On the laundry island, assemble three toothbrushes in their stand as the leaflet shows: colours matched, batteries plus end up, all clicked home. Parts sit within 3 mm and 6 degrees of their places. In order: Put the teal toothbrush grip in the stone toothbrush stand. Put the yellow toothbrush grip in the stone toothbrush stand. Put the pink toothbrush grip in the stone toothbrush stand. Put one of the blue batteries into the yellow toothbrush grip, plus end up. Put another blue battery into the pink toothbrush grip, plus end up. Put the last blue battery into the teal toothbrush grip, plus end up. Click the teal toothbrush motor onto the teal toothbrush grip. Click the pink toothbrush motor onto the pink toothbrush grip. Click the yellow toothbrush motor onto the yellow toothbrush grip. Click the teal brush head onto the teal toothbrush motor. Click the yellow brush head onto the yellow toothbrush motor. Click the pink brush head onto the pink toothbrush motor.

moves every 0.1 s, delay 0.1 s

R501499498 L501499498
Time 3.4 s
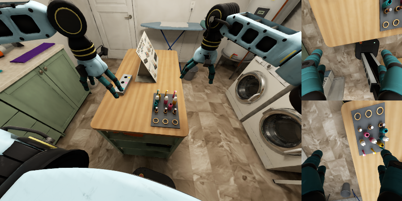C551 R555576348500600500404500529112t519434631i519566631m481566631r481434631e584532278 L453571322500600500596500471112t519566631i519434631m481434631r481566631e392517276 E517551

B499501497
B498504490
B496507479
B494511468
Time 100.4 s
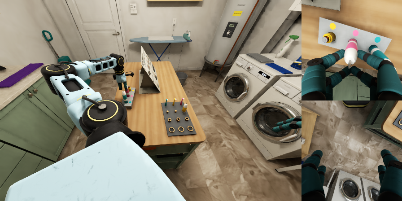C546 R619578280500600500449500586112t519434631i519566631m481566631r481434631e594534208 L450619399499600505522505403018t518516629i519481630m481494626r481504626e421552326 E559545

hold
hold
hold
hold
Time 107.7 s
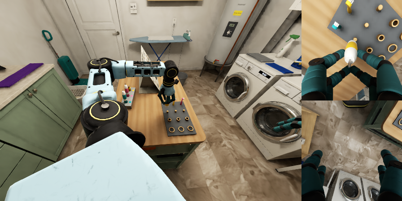C546 R619577280500600500449500586112t519434631i519566631m481566631r481434631e594534208 L518614360501600501569500427019t519516630i519481631m481493628r481504627e441554342 E559545

L435482510499485501500i500531484m500517490
L437482516499485501500e459492468
L440481522500484501500e466496470
L442482528500484501500
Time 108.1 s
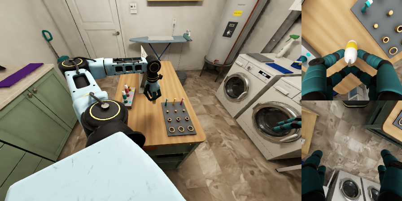C546 R619577280500600500449500586112t519434631i519566631m481566631r481434631e594534208 L498609364501600500580500440019t519516630i519481631m481493627r481504627e426550331 E559545

L446482534500484501500
L449482540500485501500
L453482544500485501500
L457483548500485500500
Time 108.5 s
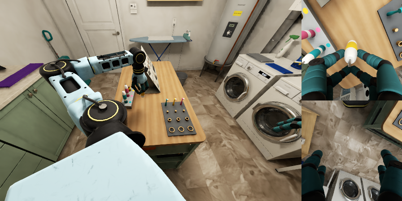C546 R619578280500600500449500586112t519434631i519566631m481566631r481434631e594534208 L480603376500600500589500455019t519516630i519481631m481493627r481504627e422550326 E559545

L459483551500486500500
L461484553501486501500e514504515
L462486554501486501500
L463491554501486501500
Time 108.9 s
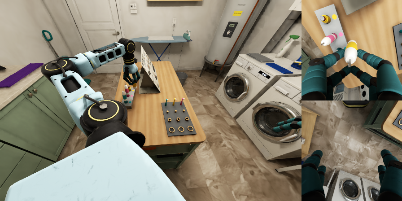C546 R619578280500600500449500586112t519434631i519566631m481566631r481434631e594534208 L467598393501600499595499470019t519516630i519481631m481493627r481504627e425550331 E559545

L466505550501487501500
L470519544501488501500
L478532531
L486537518502495501500
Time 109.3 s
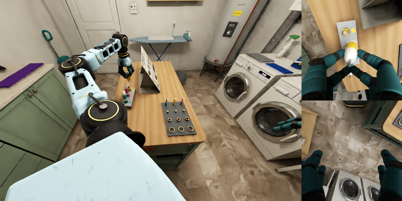C546 R619577280500600500449500586112t519434631i519566631m481566631r481434631e594534208 L456600410501600498599499484019t519516630i519481631m481493627r481504627e434551338 E559545

L493534507
L497526501
L499515499
hold
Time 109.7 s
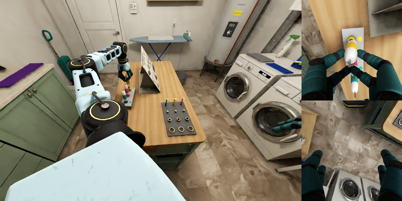C546 R619577280500600500449500586112t519434631i519566631m481566631r481434631e594534208 L454611413500600499599500487019t519516630i519481631m481493627r481504627e435552339 E559545

hold
hold
hold
L500503498501500502500
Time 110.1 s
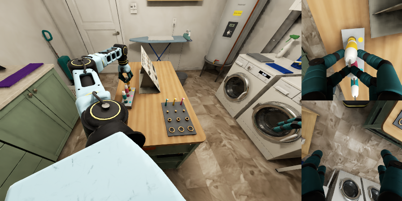C546 R619577280500600500449500586112t519434631i519566631m481566631r481434631e594534208 L454612413500600500599500487019t519516630i519481631m481493627r481504627e435552339 E559545

L501507498501500504500
L502511498501500504500
L501512498t500482493
L500512498
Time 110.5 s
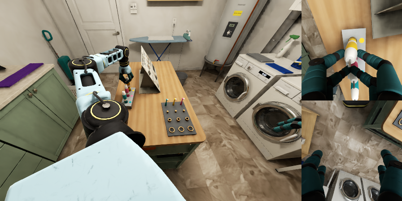C546 R619577280500600500449500586112t519434631i519566631m481566631r481434631e594534208 L454615413496600501599504487019t519516631i519481631m481493627r481504627e436552339 E559545

L500512498
L499512498
L499513499
L499511499i500531485m500516491r500484491
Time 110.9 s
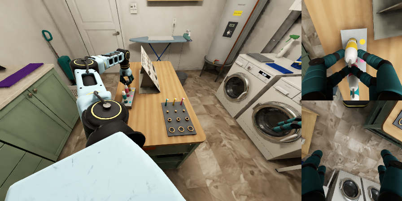C546 R619577280500600500449500586112t519434631i519566631m481566631r481434631e594534208 L454619413496600501599504487019t519516631i519482631m481493627r481504627e436553339 E559545

L500511499
L499511499
L499509500t500481492i500530486
L499503500
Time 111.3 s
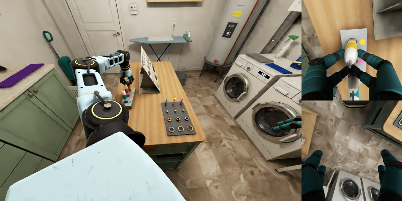C545 R619578281500600500449500586112t519434631i519566631m481566631r481434631e594534210 L454620414496600502599504487018t519516630i519481631m481493628r481504627e436553341 E559545

L499496500
L499490500t500481492i500531485m500517490r500483490
L499487499
L500487498
